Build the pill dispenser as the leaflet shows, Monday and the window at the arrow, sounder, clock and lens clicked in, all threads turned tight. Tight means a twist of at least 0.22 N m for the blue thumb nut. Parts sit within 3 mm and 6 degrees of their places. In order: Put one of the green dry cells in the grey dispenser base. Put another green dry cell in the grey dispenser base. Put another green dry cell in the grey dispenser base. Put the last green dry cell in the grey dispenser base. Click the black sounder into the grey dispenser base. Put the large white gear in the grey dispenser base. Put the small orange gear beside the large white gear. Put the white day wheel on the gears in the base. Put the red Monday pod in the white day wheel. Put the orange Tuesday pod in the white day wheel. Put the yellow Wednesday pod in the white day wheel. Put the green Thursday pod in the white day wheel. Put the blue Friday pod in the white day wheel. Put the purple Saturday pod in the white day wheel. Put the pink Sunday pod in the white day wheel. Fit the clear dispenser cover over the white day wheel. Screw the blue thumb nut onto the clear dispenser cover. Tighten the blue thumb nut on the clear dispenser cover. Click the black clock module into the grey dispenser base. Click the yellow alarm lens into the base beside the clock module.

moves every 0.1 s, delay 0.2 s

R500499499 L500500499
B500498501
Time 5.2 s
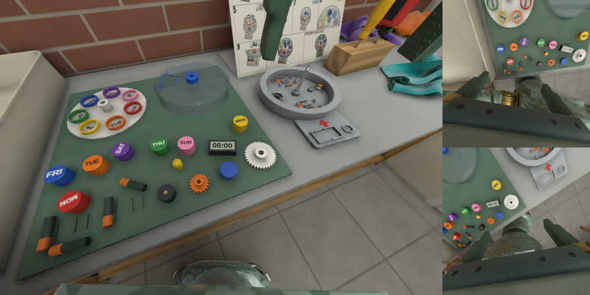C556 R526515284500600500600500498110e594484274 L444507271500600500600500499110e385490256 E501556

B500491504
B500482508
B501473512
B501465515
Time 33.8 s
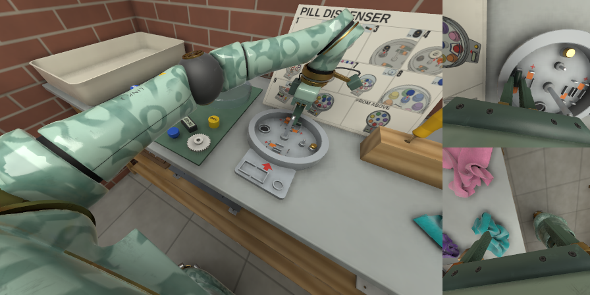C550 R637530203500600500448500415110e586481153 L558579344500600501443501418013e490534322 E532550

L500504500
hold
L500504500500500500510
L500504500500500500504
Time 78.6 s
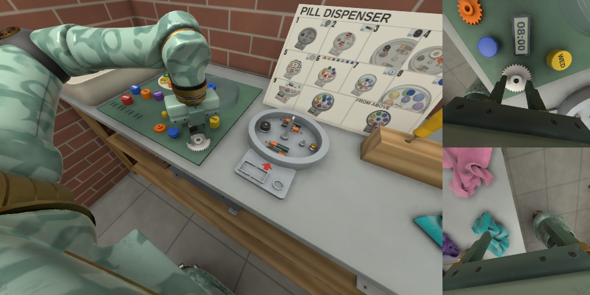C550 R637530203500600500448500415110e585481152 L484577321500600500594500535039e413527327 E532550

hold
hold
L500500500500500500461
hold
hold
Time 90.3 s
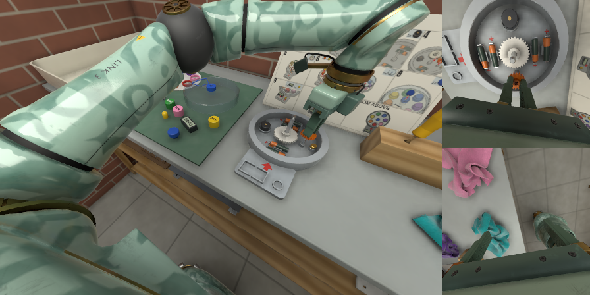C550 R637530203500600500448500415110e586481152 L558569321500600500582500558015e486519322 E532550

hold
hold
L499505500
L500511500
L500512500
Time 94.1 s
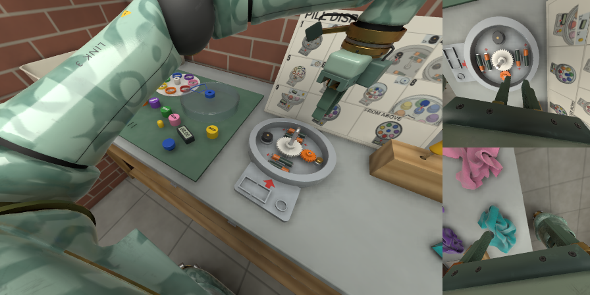C550 R637531203500600500448500415110e586481153 L558554321500600500582500558025e487510319 E532550

B508504500
hold
hold
hold
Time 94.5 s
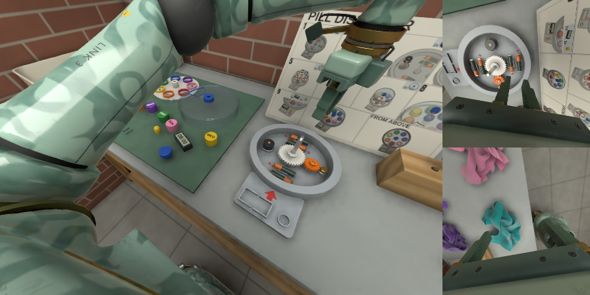C550 R637531203500600500448500415110e586481152 L558554321500600500582500558025e487510318 E532550

hold
hold
L489500508500499500515
L477501517500497500500
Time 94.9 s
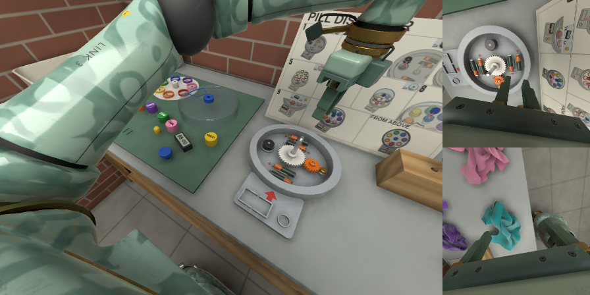C550 R637531203500600500448500415110e586481152 L558554321500600500582500558025e487510318 E532550

L466503525500494500500
L459504531500491500500
L455504533500488500500
L455504533500486500500
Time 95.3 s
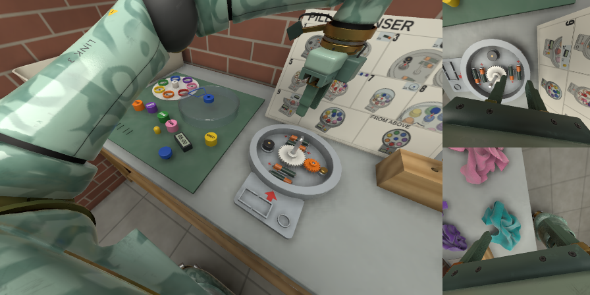C550 R637531203500600500448500415110e586482152 L547555329500600500578500563040e474510325 E532550

L456504533500485501500
L456504533500485501500
L457504533500484500500
L457504533500483500500
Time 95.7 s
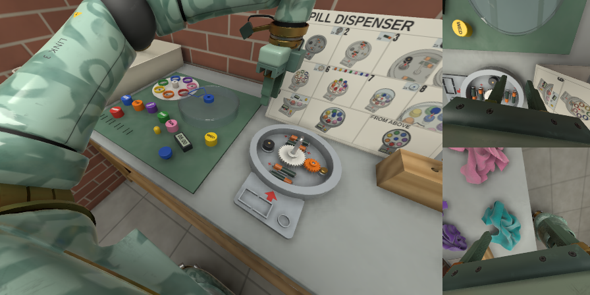C550 R637531203500600500448500415110e586482152 L528558344500600500562500578040e455512331 E532550

L457504532500483501500
L457504532500483501500
L458504532501483500500
L457504532501483500500
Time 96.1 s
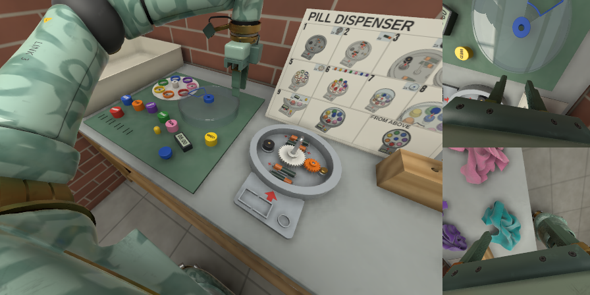C550 R637531203500600500448500415110e586482152 L509560358500600500541500591040e441515332 E532550

L457504532500483500500
L457504532500483501500
L457504532500484501500
L457504533500485500500
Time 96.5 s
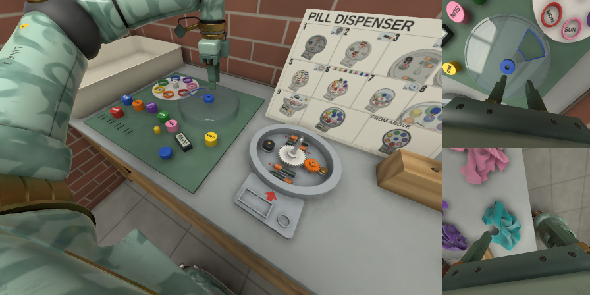C550 R637531203500600500448500415110e586482152 L490562372501600500516500599040e430517331 E532550

L456505533501486500500
L456506533501487501500
L457507533501489500500
L460509531500491500500
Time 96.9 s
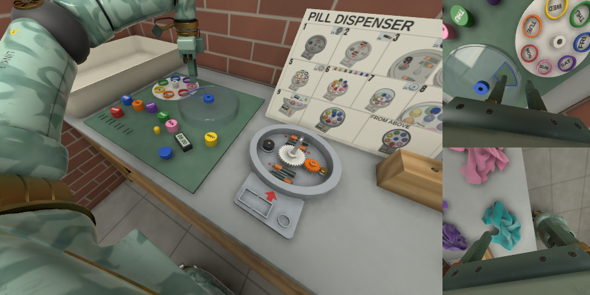C550 R637531203500600500448500415110e586481152 L470564387500600500493500600040e426519330 E532550

L468510525
L478509518
L487509510501500501500
L494507505
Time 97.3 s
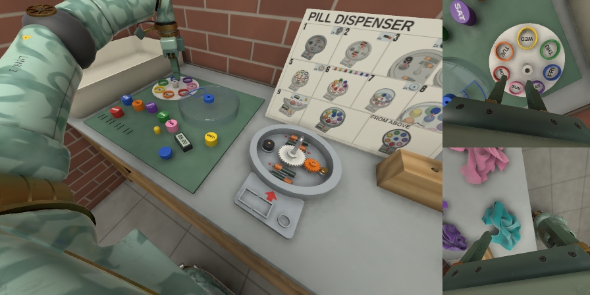C550 R637530203500600500448500415110e586481152 L454568399500600499482501598040e430521332 E532550

L498504502501500500500
hold
hold
hold
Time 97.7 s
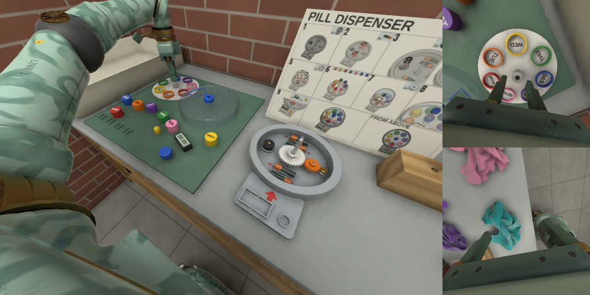C550 R637531203500600500448500415110e586481152 L452571401500600500482500598040e430523332 E532550

hold
L498506500
L496514501
L497516501
L499514500
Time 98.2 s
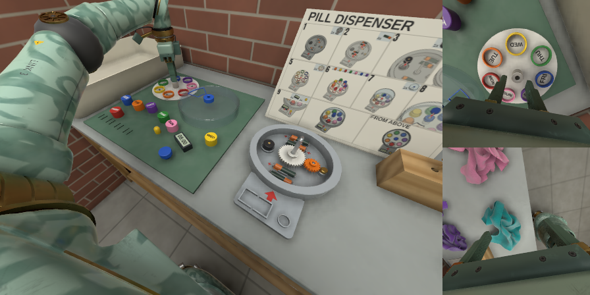C550 R637531203500600500448500415110e586481152 L451572401500600500482500598040e430523332 E532550

L500510499
L500506499
L500503500
hold
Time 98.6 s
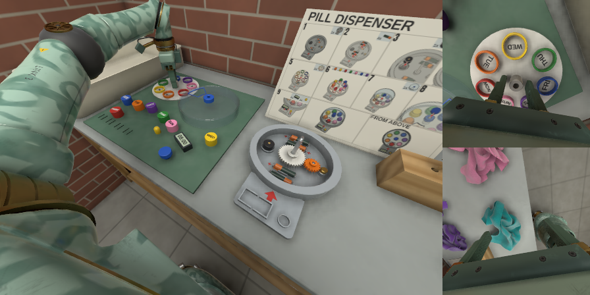C550 R637531203500600500448500415110e586481152 L451579401500600500482500598040e428527332 E532550

hold
hold
L499499499500500500460
hold
hold
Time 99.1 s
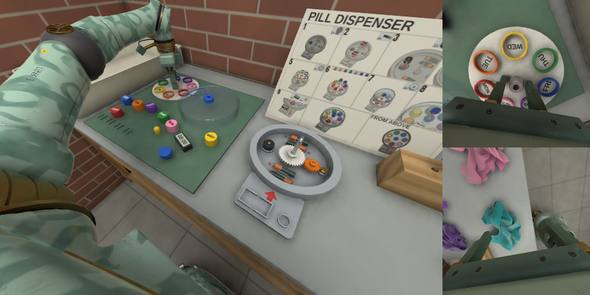C550 R637531203500600500448500415110e586481152 L451579401500600500482500598040e428527332 E532550

L500499500
L501492499
L502480498500501500500
L508468491500504500500
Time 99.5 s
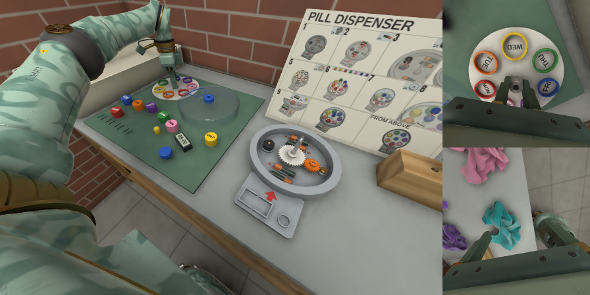C550 R637530203500600500448500415110e586481152 L451579401500600500482500598025e428526332 E532550

L518461481500507500500
L526463473500510500500
L532471467500513500500
L536480463499515500500
